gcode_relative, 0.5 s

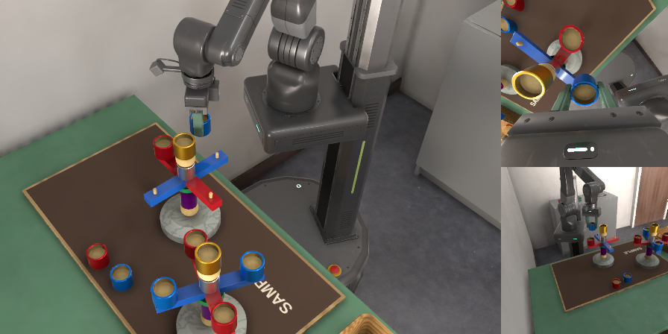R 360 218 267, 1 -1 -100, -29 -96 0, 47. Base. Camera 516 1183 1147, -19 -66 -73, -97 26 2

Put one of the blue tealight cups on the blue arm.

G91 G1 X-27.0 Y28.0 Z-40.0 A-0.1 B-0.1 C1.9 S37.1
